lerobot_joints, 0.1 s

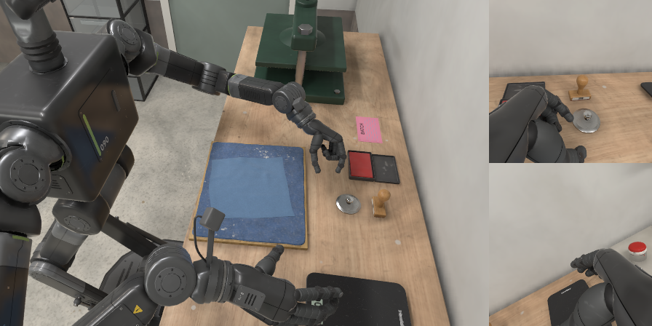R joints 27 66 -22 127 32 -53 112, 507 -260 243, 57 64 -51, 78 -62 8, 96, tips 15 -12 123, 21 106 124, 4 106 125, -13 107 122, -28 104 102. L joints 39 36 -38 92 53 -47 51, 579 132 77, 11 -67 -74, -99 -11 -5, 24, tips 15 -20 125, 16 -73 125, 6 -44 75, -10 -40 66, -21 -39 60. Torso joints 351. Camera 451 -532 785, -10 67 -73, 99 14 -1
{"right_j1.pos": 27.2, "right_j2.pos": 65.9, "right_j3.pos": -22.5, "right_j4.pos": 127.2, "right_j5.pos": 31.8, "right_j6.pos": -52.8, "right_j7.pos": 112.1, "right_grip.pos": 100, "right_thumb_x.pos": 14.9, "right_thumb_y.pos": -12.0, "right_thumb_z.pos": 123.1, "right_index_x.pos": 21.1, "right_index_y.pos": 105.6, "right_index_z.pos": 124.2, "right_middle_x.pos": 3.9, "right_middle_y.pos": 106.3, "right_middle_z.pos": 125.3, "right_ring_x.pos": -12.5, "right_ring_y.pos": 106.7, "right_ring_z.pos": 121.6, "right_little_x.pos": -28.1, "right_little_y.pos": 104.3, "right_little_z.pos": 102.2, "left_j1.pos": 38.9, "left_j2.pos": 36.4, "left_j3.pos": -37.9, "left_j4.pos": 92.3, "left_j5.pos": 52.8, "left_j6.pos": -47.4, "left_j7.pos": 51.3, "left_grip.pos": 25, "left_thumb_x.pos": 15.1, "left_thumb_y.pos": -19.6, "left_thumb_z.pos": 124.5, "left_index_x.pos": 15.5, "left_index_y.pos": -73.2, "left_index_z.pos": 125.3, "left_middle_x.pos": 6.4, "left_middle_y.pos": -43.6, "left_middle_z.pos": 74.7, "left_ring_x.pos": -10.3, "left_ring_y.pos": -40.4, "left_ring_z.pos": 65.7, "left_little_x.pos": -21.0, "left_little_y.pos": -38.8, "left_little_z.pos": 59.8, "t1.pos": 351.3}

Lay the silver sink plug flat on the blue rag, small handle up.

{"right_j1.pos": 27.1, "right_j2.pos": 65.9, "right_j3.pos": -22.4, "right_j4.pos": 127.2, "right_j5.pos": 31.8, "right_j6.pos": -52.7, "right_j7.pos": 112.1, "right_grip.pos": 100, "right_thumb_x.pos": 14.9, "right_thumb_y.pos": -12.0, "right_thumb_z.pos": 123.1, "right_index_x.pos": 21.1, "right_index_y.pos": 105.6, "right_index_z.pos": 124.3, "right_middle_x.pos": 3.9, "right_middle_y.pos": 106.3, "right_middle_z.pos": 125.3, "right_ring_x.pos": -12.6, "right_ring_y.pos": 106.7, "right_ring_z.pos": 121.6, "right_little_x.pos": -28.2, "right_little_y.pos": 104.3, "right_little_z.pos": 102.2, "left_j1.pos": 42.8, "left_j2.pos": 31.3, "left_j3.pos": -38.8, "left_j4.pos": 83.5, "left_j5.pos": 52.0, "left_j6.pos": -45.3, "left_j7.pos": 48.8, "left_grip.pos": 25, "left_thumb_x.pos": 14.8, "left_thumb_y.pos": -19.1, "left_thumb_z.pos": 124.6, "left_index_x.pos": 15.5, "left_index_y.pos": -74.0, "left_index_z.pos": 125.3, "left_middle_x.pos": 6.3, "left_middle_y.pos": -43.6, "left_middle_z.pos": 75.0, "left_ring_x.pos": -10.6, "left_ring_y.pos": -40.5, "left_ring_z.pos": 65.8, "left_little_x.pos": -21.4, "left_little_y.pos": -38.6, "left_little_z.pos": 60.0, "t1.pos": 351.4}
